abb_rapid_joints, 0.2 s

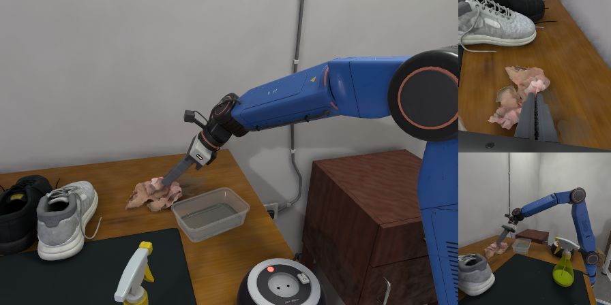R joints 67 18 98 -133 -43 -77, 706 -763 50, 64 -23 -74, -34 -94 -1, 3. Camera 772 84 562, -25 -86 -45, -96 27 1
MoveAbsJ [67.5,18.4,97.6,-132.5,-43.0,-77.3], vmax, fine, tool0;
g_MoveTo 3.1;

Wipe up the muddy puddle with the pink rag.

MoveAbsJ [70.8,17.4,99.1,-132.1,-45.0,-80.2], vmax, fine, tool0;
g_MoveTo 4.9;
